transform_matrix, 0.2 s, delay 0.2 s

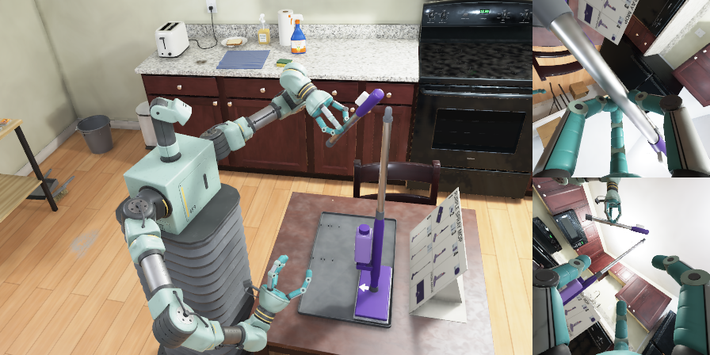R 491 -94 1124, 21 76 62, 69 -56 45, 96, tips 0 -56 146, 48 28 146, -48 28 147. L 514 283 1389, 81 -23 -54, 40 89 21, 14, tips 0 20 145, 4 -12 140, -6 -12 141. Base. Camera 941 -944 2166, -41 69 -59, 89 46 -8
right matrix: -0.687 0.695 0.212 0.491 -0.332 -0.561 0.759 -0.094 0.646 0.451 0.616 1.124; gripper: 0.096; thumb: 0.000 -0.056 0.146; index: 0.048 0.028 0.146; middle: -0.048 0.028 0.147
left matrix: -0.432 0.395 0.810 0.514 0.387 0.893 -0.229 0.283 -0.814 0.215 -0.539 1.389; gripper: 0.014; thumb: 0.000 0.020 0.145; index: 0.004 -0.012 0.140; middle: -0.006 -0.012 0.141
base: 0.000 0.000 0.000

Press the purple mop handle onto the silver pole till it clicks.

right matrix: -0.687 0.695 0.212 0.491 -0.332 -0.560 0.759 -0.094 0.646 0.451 0.616 1.124
left matrix: -0.300 0.190 0.935 0.561 0.234 0.965 -0.121 0.245 -0.925 0.182 -0.334 1.507; gripper: 0.038; thumb: 0.000 -0.021 0.114; index: -0.026 0.015 0.104; middle: 0.026 0.015 0.103
